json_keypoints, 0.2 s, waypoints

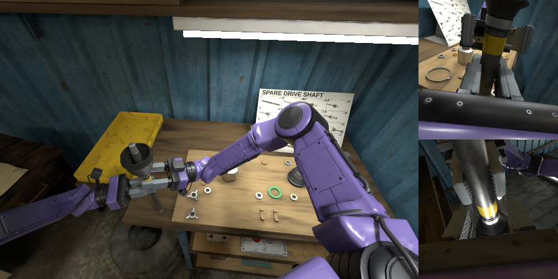R 491 19 239, 6 96 29, -100 6 0, 50. L 491 11 191, -16 -99 0, -99 16 0, 25. Base. Head -23 45. Camera 124 -32 713, 65 -28 -71, -40 -92 0
{"right": {"points": [483.8, -95.3, 204.9, 526.4, 17.1, 239.2, 456.3, 21.6, 239.5]}, "left": {"points": [510.0, 129.6, 190.8, 468.6, 14.8, 191.3, 512.6, 7.6, 191.2]}, "base": [0.0, 0.0, 0.000], "head": [-0.409, 0.785]}

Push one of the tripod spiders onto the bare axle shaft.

{"right": {"points": [481.2, -121.7, 205.8, 524.7, -9.6, 240.1, 454.7, -4.5, 240.4]}, "left": {"points": [510.3, 129.8, 190.0, 474.1, 14.1, 190.1, 508.2, 8.6, 190.1]}, "base": [0.2, 0.0, 0.000], "head": [-0.407, 0.785]}
